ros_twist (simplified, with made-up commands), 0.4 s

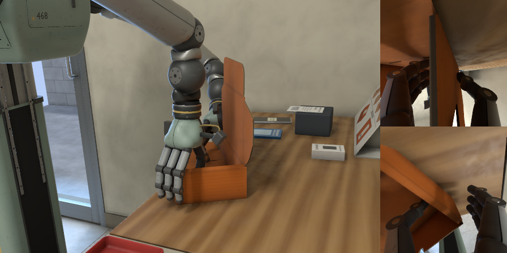R 513 -113 804, -2 -8 -100, -24 -97 8, 79, tips 0 -40 144, 23 56 148, 0 57 148, -23 57 149. L 514 110 800, 21 -81 -55, 98 17 13, 53, tips 0 35 145, 23 -35 146, 0 -36 146, -23 -36 146. Base. Camera 793 -760 1135, -36 89 -28, 93 37 -5

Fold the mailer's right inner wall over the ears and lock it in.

right_twist: {linear: {x: -0.027, y: 0.017, z: 0.006}, angular: {x: 0.00, y: -0.02, z: -0.96}}
right_gripper: {position: 0.077}
right_thumb: {thumb_x: 0.000, thumb_y: 0.000, thumb_z: 0.000}
right_index: {index_x: 0.000, index_y: 0.000, index_z: 0.000}
right_middle: {middle_x: 0.000, middle_y: 0.000, middle_z: 0.000}
right_ring: {ring_x: 0.000, ring_y: 0.000, ring_z: 0.000}
left_twist: {linear: {x: 0.000, y: 0.000, z: 0.000}, angular: {x: 0.00, y: 0.00, z: 0.00}}
left_gripper: {position: 0.037}
left_thumb: {thumb_x: 0.000, thumb_y: 0.000, thumb_z: 0.000}
left_index: {index_x: 0.000, index_y: 0.000, index_z: 0.000}
left_middle: {middle_x: 0.000, middle_y: 0.000, middle_z: 0.000}
left_ring: {ring_x: 0.000, ring_y: 0.000, ring_z: 0.000}
cmd_vel: {linear: {x: 0.000, y: 0.000}, angular: {z: 0.000}}
